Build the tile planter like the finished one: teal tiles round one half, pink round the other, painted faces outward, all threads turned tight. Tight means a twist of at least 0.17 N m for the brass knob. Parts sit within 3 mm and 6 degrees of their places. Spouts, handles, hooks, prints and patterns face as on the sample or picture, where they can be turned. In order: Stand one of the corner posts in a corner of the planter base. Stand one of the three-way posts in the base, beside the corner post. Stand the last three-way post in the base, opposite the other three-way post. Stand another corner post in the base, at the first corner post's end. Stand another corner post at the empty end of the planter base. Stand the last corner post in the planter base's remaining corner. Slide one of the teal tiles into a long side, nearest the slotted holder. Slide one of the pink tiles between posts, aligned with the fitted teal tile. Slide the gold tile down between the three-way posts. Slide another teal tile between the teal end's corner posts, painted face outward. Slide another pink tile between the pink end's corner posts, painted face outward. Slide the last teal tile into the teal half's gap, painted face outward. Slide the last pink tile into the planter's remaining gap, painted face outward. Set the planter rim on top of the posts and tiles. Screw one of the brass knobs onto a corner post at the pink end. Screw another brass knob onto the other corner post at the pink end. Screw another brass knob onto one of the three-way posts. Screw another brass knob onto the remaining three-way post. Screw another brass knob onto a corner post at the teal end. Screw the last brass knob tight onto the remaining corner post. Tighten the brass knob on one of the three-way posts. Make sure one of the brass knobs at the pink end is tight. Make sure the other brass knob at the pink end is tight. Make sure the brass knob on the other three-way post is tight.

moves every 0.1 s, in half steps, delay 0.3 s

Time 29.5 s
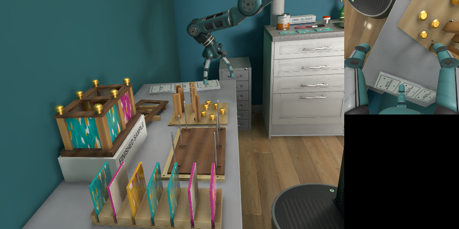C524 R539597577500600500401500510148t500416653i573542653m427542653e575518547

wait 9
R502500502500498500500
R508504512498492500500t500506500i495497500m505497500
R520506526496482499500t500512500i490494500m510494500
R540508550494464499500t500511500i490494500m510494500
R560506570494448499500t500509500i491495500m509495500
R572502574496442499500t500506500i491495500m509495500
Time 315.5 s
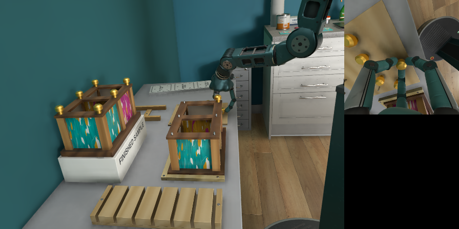C524 R540621530499600500541500409020t500481652i516509652m485509653e598545475

R472442475500484498500t500507497i491495496
R454434461500476498500i490494495m510494495
R442432449500472498500t500508496i488493494m512494494
R435434442500470500500
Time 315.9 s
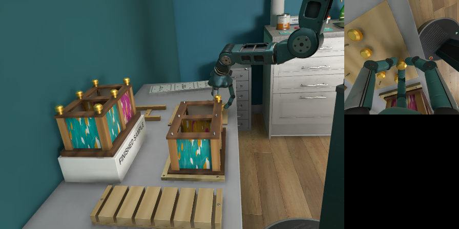C524 R538614528500600501544501410020t500481652i516509652m485509653e598546474

R434436439498470500500
R432438439498468500500t500508497
R432438439498468502500
R432442437498470502500
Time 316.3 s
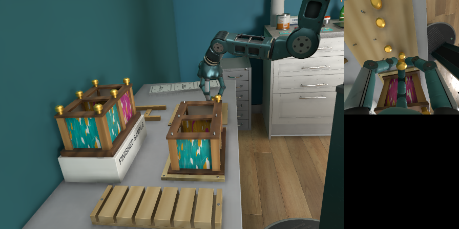C524 R526601518501600501561501421020t500481652i515509652m485509653e596545473

R432444437498470500500
R436450440498468500500
R441460445498470502500
R453482457498474500500
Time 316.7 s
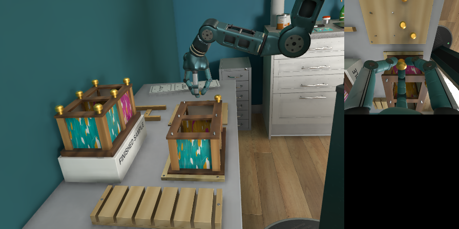C524 R512588505500600501577500436020t500481652i515509652m485509653e589544473

R467498470500480500500
R483510483
R495512493
R502510500498500500500
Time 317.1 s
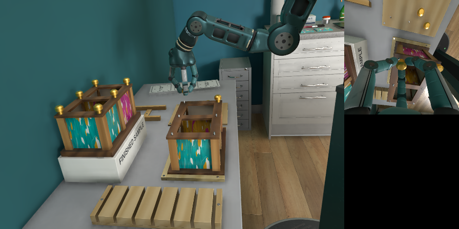C524 R501582494501600500588499453020t500481652i515509652m485509653e579541472

R502504502
hold
hold
hold
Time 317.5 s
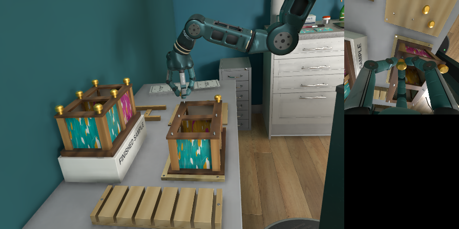C524 R500584493501600500590499456020t500481652i515509652m485509653e578541472

hold
hold
R502498500
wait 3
R502502500
R502506502
R502510502
R502510502
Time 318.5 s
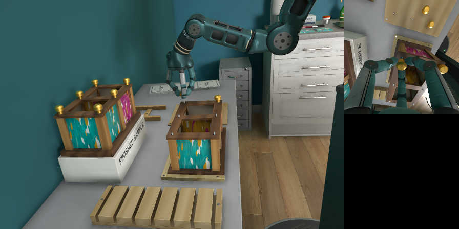C524 R500584493501600500590499456020t500481652i515509652m485509653e578541472

R502510500
R502510500
R502510500
R500510500
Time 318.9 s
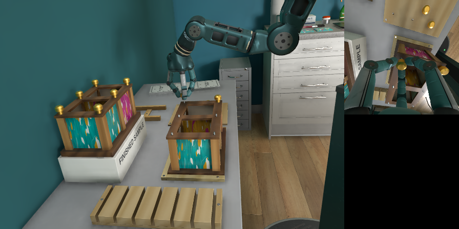C524 R500586493501600500590499456020t500481652i515509652m485509653e579541472

R500508500
hold
hold
R502500500500546500500t500514494i482489490m519489489
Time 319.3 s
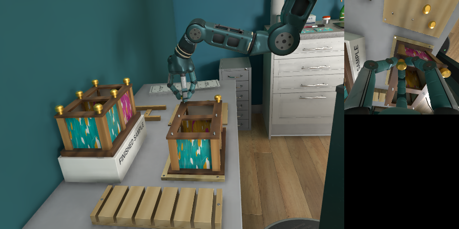C524 R500588493501600499590499456020t500481652i515509652m485509653e579541472

R502498500500592500500t500522489i473484482m528484481
R500498500502614500500t500523487i472484480m529484479
R500498500502616500500
R502498500500618500500
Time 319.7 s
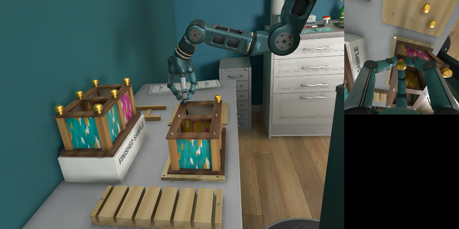C524 R500588493500600499585499447019t500481652i515509652m485509652e579541471

R502498500500616500500t500522488
R502498500500616500500
R502496502500608498500
R502496502500570498500
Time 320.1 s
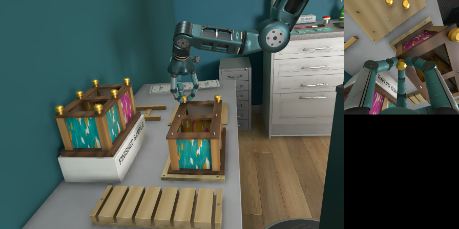C524 R500588493500600499518499402018t500481652i514508652m485509652e569536469

R504496503500528498500
hold
hold
hold
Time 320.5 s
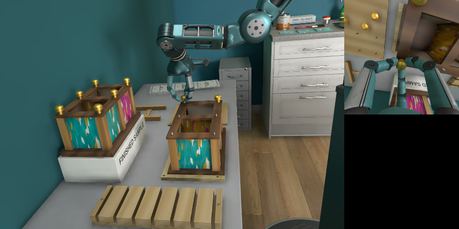C524 R500588493500600500450500413018t500482652i514508652m485509652e557529471

R502498500500500500500
hold
hold
hold
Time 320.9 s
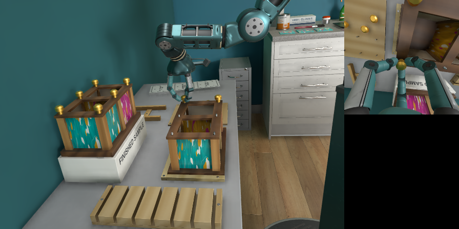C524 R500588493500600500448500415018t500482652i514508652m485509652e557528471

R502498500498452502500t500515493i481489489m520489488
R502498502498404502500t500504499i495497498m505497498
R502498502500382502500t500499500i501500500m499500500
R502498500502382500500t500499500m499501500
R500500502500382500500t500498499i501501499m499501499
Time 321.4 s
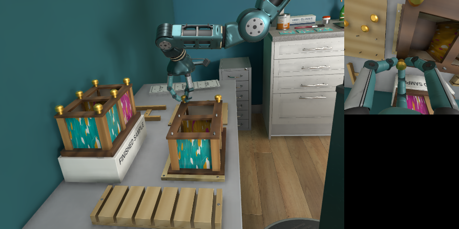C524 R500588493501600499457500410018t500481652i515508652m485509652e558529471

R500500502500380502500t500502499i498499499m503498498
R500500502500382502500t500506498i493496497m508496497
R500498500500398502500t500509497i488493495m513493495
R498498500500476502500t500513494i483490490m518489490
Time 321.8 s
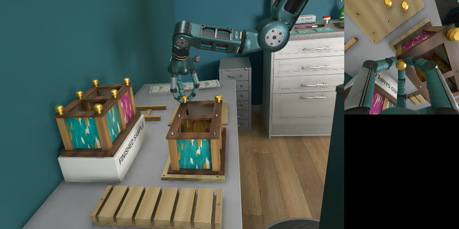C524 R501588493501600499538499407023t500479652i516509652m483510653e571538470

R500500500500558502500i483490491
R498500500500606502500t500511496i486492493m515491492
R498498500500618502500t500510496i488493494m514492493
R498498500502618500500t500509497m513492494
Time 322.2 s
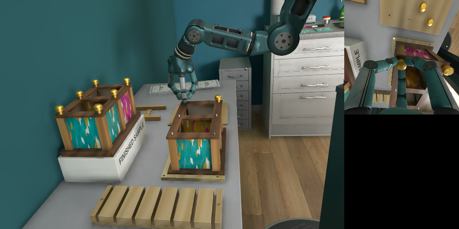C524 R501588493501600500583499444020t500481652i515508652m484509652e578541471

R498500502502618500500t500507498i491495496m509494496
R498500502500618500500t500502499i497498499m503498499
R500498502500602500500t500499500i500500499m500500499
R500500502500524498500t500499499i501500499m499501499
